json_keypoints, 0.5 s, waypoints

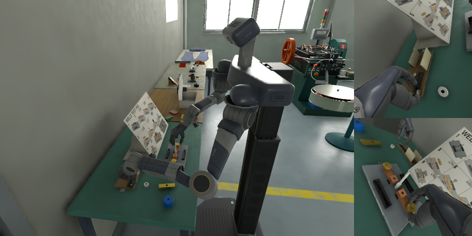R 346 -145 42, -1 0 -100, 92 40 0, 20, tips 12 30 124, 25 64 126, 7 67 126, -10 40 65, -22 39 58. L 563 192 51, 0 0 -100, -64 77 0, 25, tips 15 -27 124, 24 -67 125, 6 -67 125, -10 -40 66, -21 -39 59. Base. Camera 279 915 805, 6 -88 -47, -100 -6 -2
{"right": {"points": [346.8, -145.7, 161.9, 327.5, -153.3, 42.0, 364.4, -137.1, 41.8], "thumb": [11.9, 30.1, 123.7], "index": [24.8, 64.1, 125.6], "middle": [6.6, 66.7, 125.6], "ring": [-9.7, 40.5, 64.5], "little": [-21.6, 39.4, 58.4]}, "left": {"points": [562.3, 191.7, 170.6, 548.4, 209.0, 50.6, 577.3, 174.4, 50.7], "thumb": [15.1, -26.9, 124.3], "index": [23.6, -66.8, 125.4], "middle": [6.5, -67.0, 125.0], "ring": [-10.0, -39.9, 66.0], "little": [-21.0, -39.1, 59.4]}, "base": [0.0, 0.0, 0.000]}

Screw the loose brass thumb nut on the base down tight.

{"right": {"points": [348.7, -146.3, 162.3, 337.5, -143.5, 42.3, 358.9, -149.8, 42.3], "thumb": [22.9, 61.7, 110.1], "index": [20.9, 47.7, 119.4], "middle": [5.6, 48.5, 117.4], "ring": [-9.7, 40.4, 59.0], "little": [-20.0, 39.4, 54.9]}, "left": {"points": [563.6, 192.1, 169.8, 549.8, 209.3, 49.8, 578.3, 175.1, 49.9], "thumb": [15.6, -26.9, 124.3], "index": [23.3, -66.9, 125.4], "middle": [6.1, -66.6, 125.1], "ring": [-10.0, -40.1, 65.5], "little": [-21.1, -39.2, 58.7]}, "base": [-0.1, 0.0, 0.000]}
